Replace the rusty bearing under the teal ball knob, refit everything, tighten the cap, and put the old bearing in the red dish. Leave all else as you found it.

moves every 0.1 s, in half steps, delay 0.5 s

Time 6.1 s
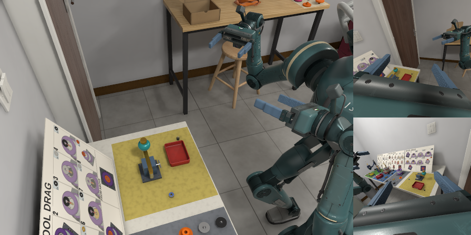C544 R539633478439513422422503562110e590700525 L557620393433511574571538559110e593685329

hold
R500496500 L500496500
R500482500e500482500 L500482500e500482500
R500466500e500464500 L500466500e500466500
R500452500e498452502 L502452500e498452500
R500448500e496448506 L500448500e494446498
R500448500e496448506 L500448500e496448498
R500454500e498454502 L500454500e498454500
R500460500e500460498 L500460500e500460500
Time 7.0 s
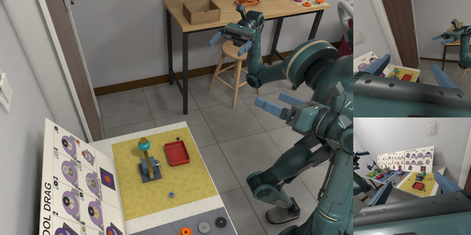C544 R539630478439513422422503562110e590698525 L557617393433511574571538559110e593684329

R500462500e502462498 L500462500e502462500
R500464500e504464496 L500464500e504466500
R500474500e508472490 L500472500e508474502
R500490500
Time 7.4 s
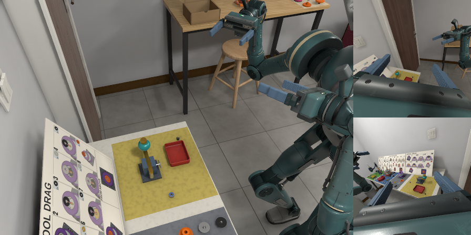C544 R539620478439513422422503562110e589688526 L557606393434511574571538559110e592673329

hold
R500500500
hold
hold
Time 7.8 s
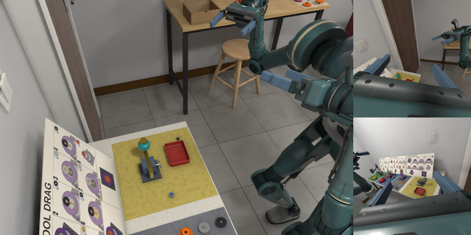C544 R539612478439513422422503562110e589680526 L557598393433511574571538559110e592665329

B502500500
B510500500
B524500500
B540500500
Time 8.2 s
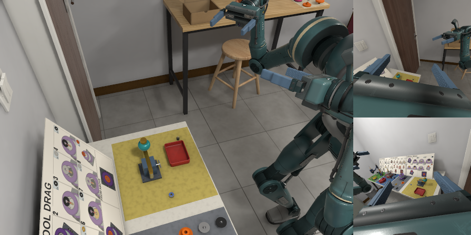C544 R539611478439513422422503562110e590678525 L557598393433511574571538559110e593664329

B552500500
B559500500
B561500500
B557500500
B550500500
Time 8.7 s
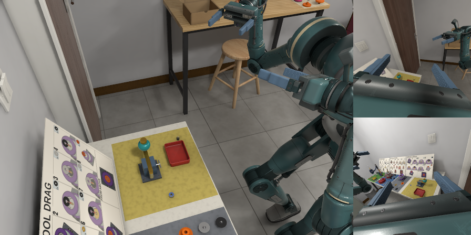C544 R536611477439512422422503562110e586678523 L554598392433511574571539559110e589663328

B538500500
B524500500
hold
hold
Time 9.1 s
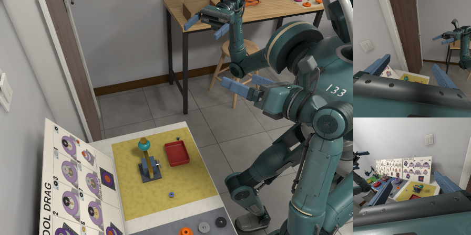C544 R513611470439513422422503562110e564678517 L531598385433511574571538559110e567663321

hold
hold
hold
hold
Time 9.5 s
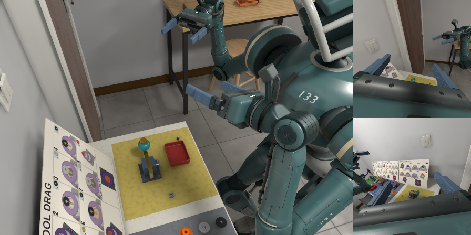C544 R496612465439513422422503562110e548678512 L514598380434511574572538559110e551663316

R483516487502500492490 L507498480
R463532471503500482477 L512496457
R448548452507500474500 L519492433
R445556438511502470464 L523490421
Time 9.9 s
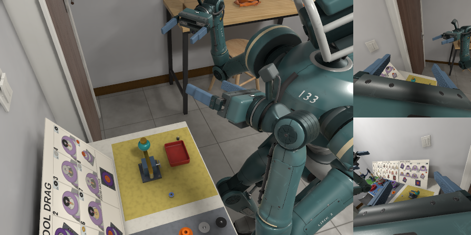C544 R497611465439513422422503562110e548678512 L515598380433511574571538559110e551663316

R447562428515506467500 L526490413e531502465
R453562422517508467460 L526492411e529502469
R459562422519508469500 L525492415e527500471
R465562425521508471468e445426516 L523492421e525498471
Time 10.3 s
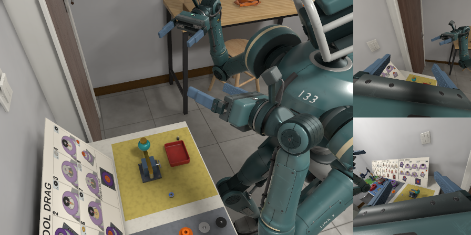C544 R493614462440517422422507562110e548677513 L516597376433511574571538559110e552664314

R469562431523510473500e430442491 L517492437
R473562435523512473478e418464463 L512496455
R476562439525514473500e416484443 L507498478
R478562443527512475487e417498423
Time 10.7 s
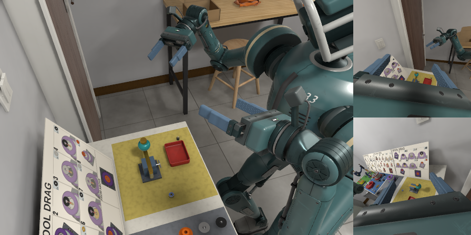C544 R482627448444538427427518566085e544668519 L522595359433511574571538559110e559664307

R482560449527512477500
R486558457527512477496 L500500500
R488558462529514479500
R489558466529514479500
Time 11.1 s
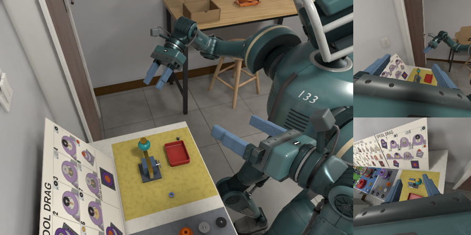C544 R475640433448560438436521574049e531656518 L526594345433511574571538559110e563663302

R491558472527514481500e464490439
R493554480527512483500e470482455
R496544488523510485500e477480467
R498530494516508489500e485484479
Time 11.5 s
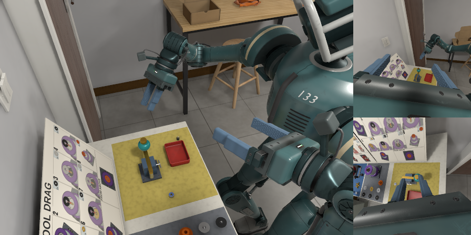C544 R471653423456578456447516583033e516656503 L526594344433511574571538559110e563663301

R500516498508504496500e492488488
Re498498496
hold
R500500500500500500500
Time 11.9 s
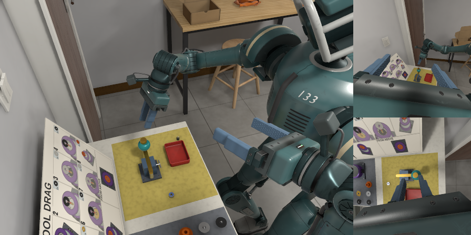C544 R469665417464591478457505590033e508654490 L526594344433511574571538559110e563663301

hold
R498506498500504494500e496490500
R496512498500512488500e492480500
R492520500501520482500e490476496
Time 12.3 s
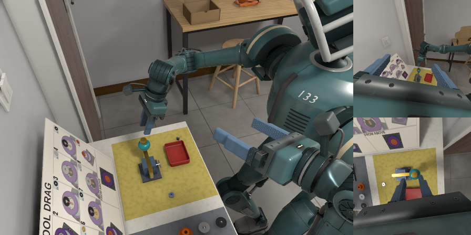C544 R468669416468594487461500592033e506652487 L526594344433511574571538559110e563663301

R492524502503524478500e490478490
R492526500503526478500e489480486
R494528500503528478500e489482484
R494530500505528478500e489482484
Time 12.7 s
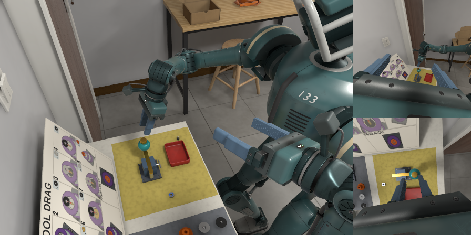C544 R468669416469594487461500592033e505651487 L526594344433511574571538559110e563663301

R496528500507528478500e489482482
R498526500507526482500e491490480
R500526502505522484500e493494484
R500528502504514490500e496490494
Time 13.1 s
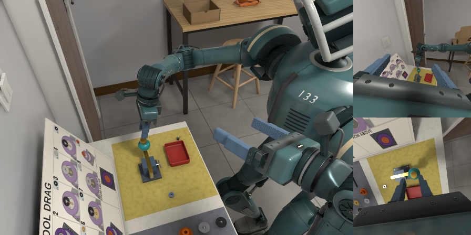C544 R467674416481598492477504597033e503647485 L526594344433511574571538559110e563663301

R500528500
R502518500
hold
R500502500
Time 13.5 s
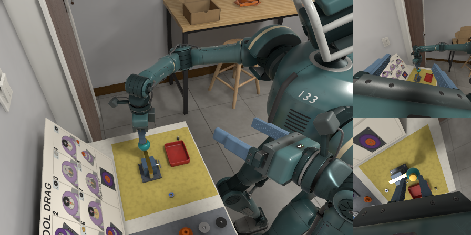C544 R466680416496600498498501600033e501644482 L526594344433511574571538559110e563663301

hold
R500500500500500500467
hold
hold
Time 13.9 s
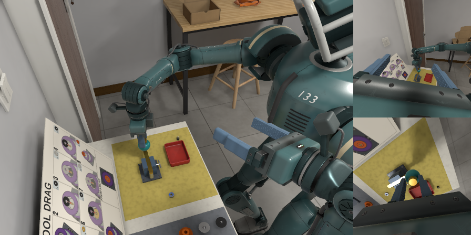C544 R466685416500600500504500600033e501643481 L526594344433511574571538559110e563663301

hold
R500500498500494500500
R500500498498458500500
R500500496498416500500
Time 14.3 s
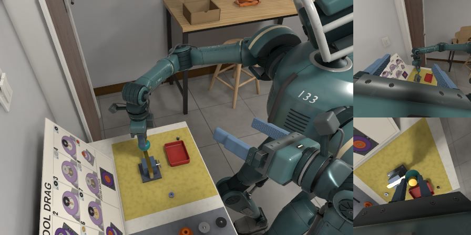C544 R466685416500600500504500600026e501643481 L526594344433511574571538559110e563663301

R502500496498388500500
R502500496498382500500
R504500496496382498500
R504500496496382498500
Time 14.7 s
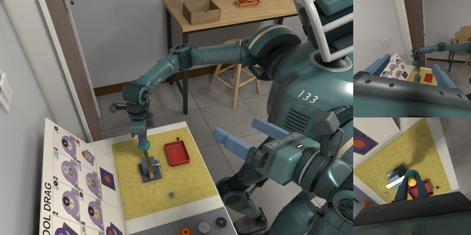C544 R466685417500600500500500600022e501643481 L526594345433511574571538559110e563663301

R504500496496382498500
R506500498496382498500
R506500498496382498500
R506500498498384498500
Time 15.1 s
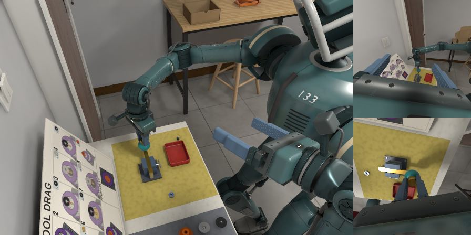C544 R466685417500600501431499573022e501641481 L526594345433511574571538559110e563663301

R506500500498382498500
R506500500498382498500
R506500500498382498500
R506500502500382498500
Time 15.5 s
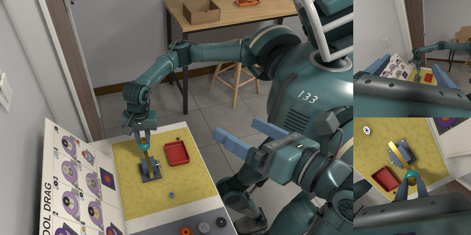C544 R466685417499600500400499498022e500639482 L526594344433511574571538559110e563663301

R506500502498380498500
R506500502498380498500
R504500504498384498500
R504500504500384498500
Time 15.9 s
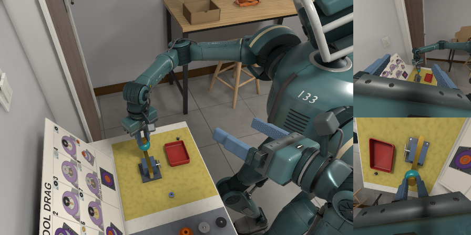C544 R466685417499600500434499425022e500638483 L526594344433511574571538559110e563663301

R504500504500396498500
R502500504500416498500
R502500504500448498500
hold
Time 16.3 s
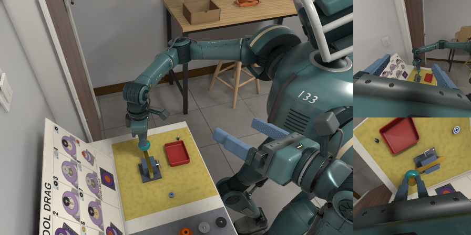C544 R466685417499600500511500401022e500637483 L526594344433511574571538559110e563663301

hold
hold
R502500504500500500510
R502500504500500500509
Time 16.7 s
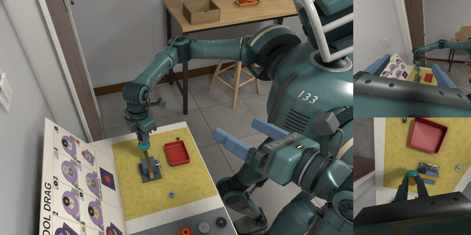C544 R466685417500600500571500429022e500636483 L526594344433511574571538559110e563663301

hold
hold
R500500500500522498500
R500500500500564500500
R500500500502600500500
